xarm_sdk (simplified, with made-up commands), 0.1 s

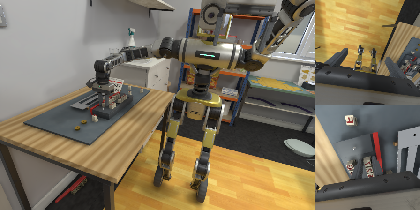R 281 -498 66, 0 0 -100, 0 -100 0, 26. L 458 83 464, 0 0 -100, 0 -100 0, 110. Base. Camera 1000 20 491, -87 -24 -43, -31 95 9
right.set_servo_cartesian([280.9, -497.6, 66.2, 179.9, 0.1, -0.2])
right.set_gripper_position(203)
left.set_servo_cartesian([457.7, 83.2, 463.7, 180.0, 0.0, 0.0])
left.set_gripper_position(850)
base.move(0.0, 0.0, 0.0)

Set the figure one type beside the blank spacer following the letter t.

right.set_servo_cartesian([280.8, -497.6, 81.2, 179.8, 0.1, -0.2])
right.set_gripper_position(250)
left.set_servo_cartesian([457.7, 83.2, 463.8, 180.0, 0.0, 0.0])
base.move(0.2, 0.0, 0.0)
